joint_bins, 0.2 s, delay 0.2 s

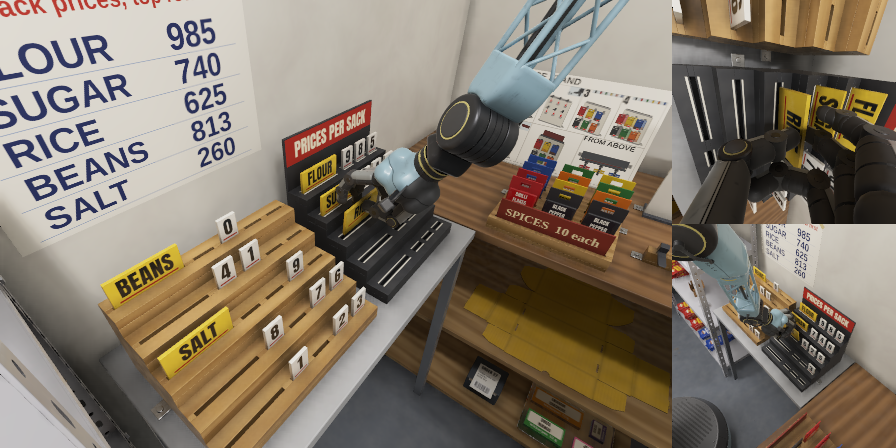R joints 68 53 33 125 11 -28 -50, 612 -382 949, 59 -22 -78, 76 -20 62, 0, tips 0 8 164, 30 51 178, 0 29 179, -30 -25 119. Torso joints 659. Camera 456 196 1364, 29 -74 -61, -93 -37 1

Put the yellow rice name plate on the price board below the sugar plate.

124 127 125 125 132 133 127 0 128 128 128 128 128 128 128 128 128 128 128 128 128
